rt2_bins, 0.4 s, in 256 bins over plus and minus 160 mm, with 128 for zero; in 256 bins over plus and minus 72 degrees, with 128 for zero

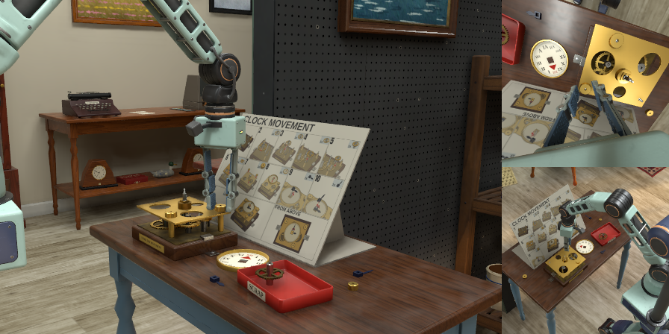R 540 121 103, 1 1 -100, -58 82 0, 33. Base. Camera -32 -847 395, 55 81 -19, 83 -56 1

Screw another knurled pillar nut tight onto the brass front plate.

0 128 127 127 128 128 176 194 128 128 128
